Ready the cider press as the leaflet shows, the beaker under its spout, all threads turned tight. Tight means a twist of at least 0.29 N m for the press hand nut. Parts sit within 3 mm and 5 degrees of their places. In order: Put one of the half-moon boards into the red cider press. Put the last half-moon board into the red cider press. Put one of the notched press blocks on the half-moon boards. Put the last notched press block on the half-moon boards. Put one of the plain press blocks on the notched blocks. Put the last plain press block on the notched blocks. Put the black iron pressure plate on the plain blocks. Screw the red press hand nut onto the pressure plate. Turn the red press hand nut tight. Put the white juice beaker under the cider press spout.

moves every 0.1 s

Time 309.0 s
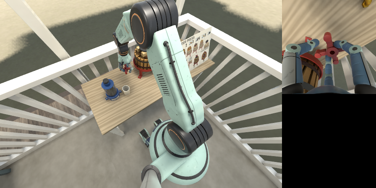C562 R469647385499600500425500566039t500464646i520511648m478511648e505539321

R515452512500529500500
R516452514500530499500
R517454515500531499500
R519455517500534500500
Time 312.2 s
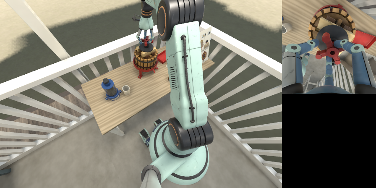C562 R506609414500600499591501541040t500464646i522510646m479513647e524539329

R499500505500540500500
R500500504500540500500
R501500503500534500500i495501500m506496499
R501501502500520500500i493501500m508494499
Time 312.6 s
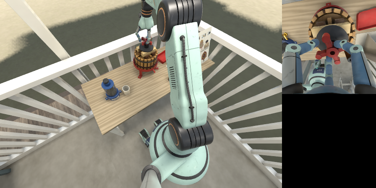C562 R506608415499600499599501489040t500464646i521510647m478512648e524540331

Ri490501499m510493498
Ri487502498m512493497
R500501500i485503496m516494494
R500502500i491498496m513496495
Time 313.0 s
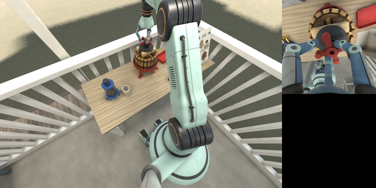C562 R506608415499600500599501486039t500464646i520510648m478509649e524541331

Ri496501499m504499499
Rt500499500i501500500m499501500
Rt500496500i503502500m497503500
Rt500494500i505503500m495504500
Rt500484500i521514498m480515498
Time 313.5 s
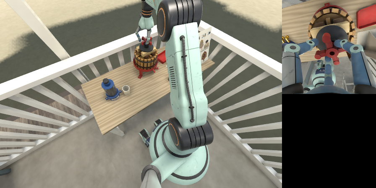C562 R506609415499600499599501486045t500461646i523511648m475511648e524541331

Rt500474500i529519498m472519497
Rt500476500i528518499m473518498
Rt500486500i517511499m484510499
Rt500498500
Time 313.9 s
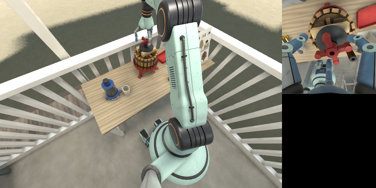C562 R506609415499600499599501486108t500435647i552530647m448530647e524541331

Rt500503500
hold
hold
R499500499
R498500499
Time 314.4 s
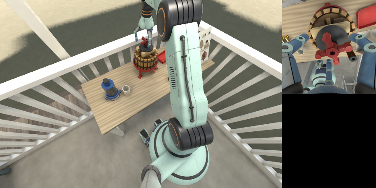C562 R505609415499600499599501486108t500438647i554531646m446531647e524541330

R496500498
R495500497i499500500
R495499497
R495499497
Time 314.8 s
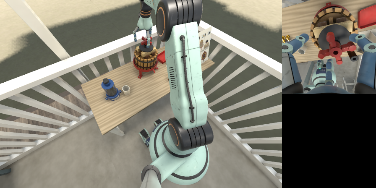C562 R503609414499600499599501486108t500438647i554531646m446531647e523540330

R495500497
R495500497
R495500497
R495500497
